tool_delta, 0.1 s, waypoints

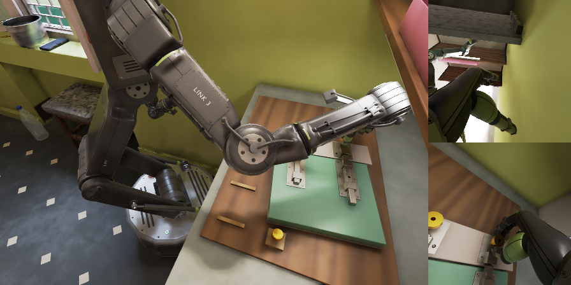R 366 470 464, -2 100 -1, 47 2 88, 19, tips 15 30 123, 24 63 124, 6 66 124, -10 40 61, -21 40 55. L -132 547 919, 47 -73 50, -76 -3 65, 96, tips 15 12 123, 21 -106 124, 4 -106 125, -13 -107 122, -28 -104 102. Base. Camera 1344, -2 72 70, 100 3 0

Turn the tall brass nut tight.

R500501500500501549485t502520494i498491498m499491496r500500497l500501499 L501500500 B500500500
